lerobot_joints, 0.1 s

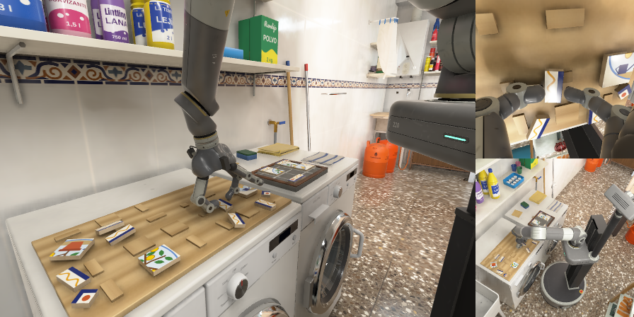R joints -18 61 -46 108 34 47 71, 496 -210 29, -17 -17 -97, -70 -67 24, 26, tips 0 -26 157, 30 125 156, 0 23 160, -30 122 159. Torso joints 875. Base. Camera 425 401 324, 5 -96 -27, -100 -4 -1
{"j1.pos": -18.0, "j2.pos": 61.3, "j3.pos": -46.0, "j4.pos": 107.8, "j5.pos": 34.4, "j6.pos": 46.5, "j7.pos": 71.5, "grip.pos": 17, "thumb_x.pos": 0.0, "thumb_y.pos": -25.7, "thumb_z.pos": 157.4, "index_x.pos": 30.3, "index_y.pos": 125.1, "index_z.pos": 156.5, "middle_x.pos": 0.0, "middle_y.pos": 23.1, "middle_z.pos": 159.9, "ring_x.pos": -30.3, "ring_y.pos": 122.3, "ring_z.pos": 159.2, "t1.pos": 875.3, "forward.pos": 0.0, "left.pos": 0.0, "turn_left.pos": 0.0}

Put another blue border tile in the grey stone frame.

{"j1.pos": -17.8, "j2.pos": 61.6, "j3.pos": -45.8, "j4.pos": 107.5, "j5.pos": 34.5, "j6.pos": 46.4, "j7.pos": 71.5, "grip.pos": 11, "thumb_x.pos": 0.0, "thumb_y.pos": -21.3, "thumb_z.pos": 157.4, "index_x.pos": 30.3, "index_y.pos": 125.1, "index_z.pos": 156.4, "middle_x.pos": 0.0, "middle_y.pos": 18.6, "middle_z.pos": 159.9, "ring_x.pos": -30.3, "ring_y.pos": 124.6, "ring_z.pos": 156.9, "t1.pos": 875.3, "forward.pos": 0.1, "left.pos": 0.0, "turn_left.pos": 0.0}
